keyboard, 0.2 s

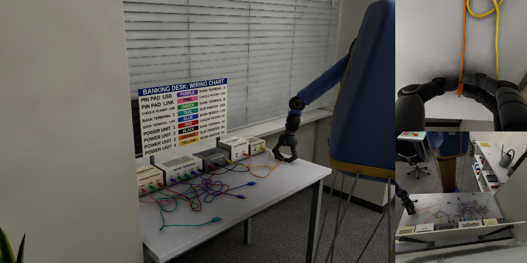R 499 717 1732, -13 98 15, -79 -19 58, 5, tips 0 -17 158, 15 9 159, -15 13 159. Camera 721, -1 29 96, 100 2 0

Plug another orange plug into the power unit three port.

> d1 r11 w1 x5
